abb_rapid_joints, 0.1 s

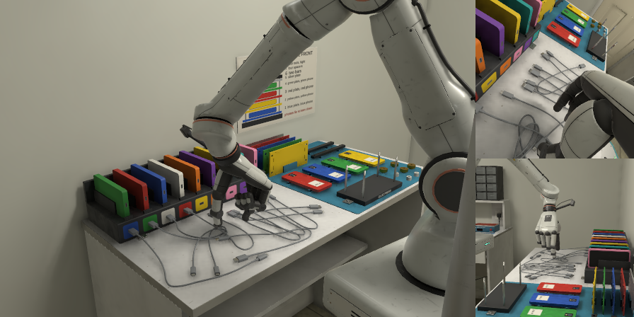R joints -28 22 114 -52 63 120, 545 146 51, 9 18 -98, 13 -98 -17, 45, tips 21 20 175, 21 112 176, 9 62 105, -14 57 94, -30 56 84. Torso joints 518. Base. Camera -317 684 572, 79 -51 -34, -55 -84 -2
MoveAbsJ [-28.2,22.5,114.5,-52.0,62.9,119.9], vmax, fine, tool0;
g_MoveTo 45.3;
Set_thumb [21.5,20.3,175.3];
Set_index [21.2,112.0,176.5];
Set_middle [9.2,61.8,105.1];
Set_ring [-14.3,57.1,93.5];
Set_little [-30.1,55.8,84.1];
Set_torso [518.3];
Set_base [0.0,0.0,0.0];

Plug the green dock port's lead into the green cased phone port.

MoveAbsJ [-26.8,21.5,117.8,-49.7,57.7,119.5], vmax, fine, tool0;
g_MoveTo 45.7;
Set_thumb [21.6,20.3,175.3];
Set_middle [9.2,61.8,104.6];
Set_ring [-14.4,56.9,93.5];
Set_little [-29.5,55.9,84.2];
Set_base [0.2,0.1,0.0];
